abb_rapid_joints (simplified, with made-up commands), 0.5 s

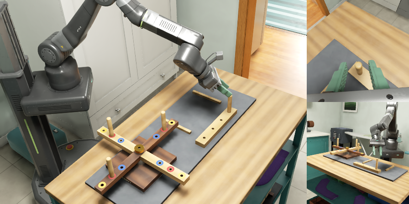R joints 25 53 58 33 34 131, 750 -310 143, 68 2 -73, 3 -100 0, 38. Torso joints 482. Camera 485 -1423 1013, -1 78 -63, 100 -4 -8
MoveAbsJ [25.3,52.6,57.8,33.1,34.4,131.0], v10, fine, tool0;
g_MoveTo 38.0;
Set_torso [482.3];

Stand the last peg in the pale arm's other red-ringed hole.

MoveAbsJ [24.9,56.9,56.0,35.0,32.1,128.9], v100, fine, tool0;
